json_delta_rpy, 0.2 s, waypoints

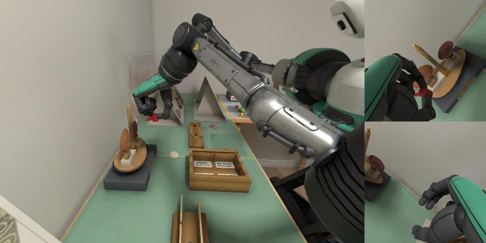R 564 -261 282, 0 0 -100, 99 11 0, 35, tips 15 22 125, 23 71 126, 7 72 125, -10 40 66, -22 39 60. L 594 -5 215, 1 -1 -100, -93 37 -1, 4, tips 18 -33 107, 19 -58 108, 6 -45 63, -10 -43 55, -22 -42 51. Camera 510 427 406, 2 -91 -41, -100 -3 3

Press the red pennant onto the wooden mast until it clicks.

{"right": {"position": {"x": 0.2, "y": 0.6, "z": 0.0}, "grip": 0.35, "thumb": {"thumb_x": 0.1, "thumb_y": 0.0, "thumb_z": 0.0}, "index": {"index_x": 0.0, "index_y": 0.7, "index_z": 0.0}, "ring": {"ring_x": -0.1, "ring_y": 0.0, "ring_z": -0.8}, "little": {"little_x": 0.5, "little_y": 0.1, "little_z": -0.7}}, "left": {"position": {"x": 41.1, "y": -23.7, "z": 34.1}, "rotation": {"roll": 0.1, "pitch": -0.6, "yaw": 18.3}, "grip": 0.00, "thumb": {"thumb_x": 0.4, "thumb_y": -5.4, "thumb_z": -3.3}, "index": {"index_x": 0.7, "index_y": 8.5, "index_z": -4.5}, "middle": {"middle_x": 0.0, "middle_y": 0.9, "middle_z": -0.1}, "ring": {"ring_x": 0.7, "ring_y": 0.6, "ring_z": 0.4}, "little": {"little_x": 0.4, "little_y": 0.0, "little_z": -0.1}}}
